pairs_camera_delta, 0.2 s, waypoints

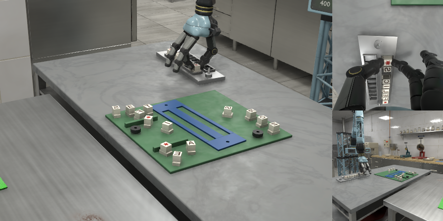R 106 -165 1892, -11 92 38, -89 8 -45, 16, tips 0 -21 175, 30 94 176, 0 19 177, -30 94 176. Camera 702, 2 -91 -42

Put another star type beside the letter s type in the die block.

position x=+0 y=+2 z=+1 grip=-15 thumb thumb_x=+0 thumb_y=+13 thumb_z=-5 index index_x=+0 index_y=+0 index_z=+0 middle middle_x=+0 middle_y=-18 middle_z=-7 ring ring_x=+0 ring_y=+0 ring_z=+0
